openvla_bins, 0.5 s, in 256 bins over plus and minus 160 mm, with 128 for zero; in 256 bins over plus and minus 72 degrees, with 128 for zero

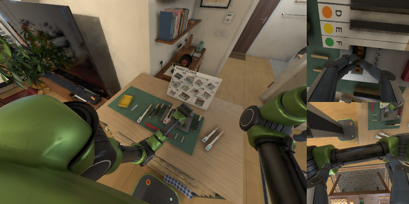R 298 127 176, 0 67 74, 50 -64 58, 126, tips 0 -75 146, 12 74 147, -12 74 147. L 221 165 830, -3 70 71, 48 -61 62, 4, tips 0 11 144, 12 -10 147, -12 -10 145. Base. Head 30 48. Camera 1663, 0 -67 -74

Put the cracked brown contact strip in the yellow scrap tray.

128 128 128 128 128 128 255 128 128 128 128 128 128 128 128 128 129 125 122 128 128 128 0 128 125 127 128 131 127 128 131 127 128 128 128 128 128
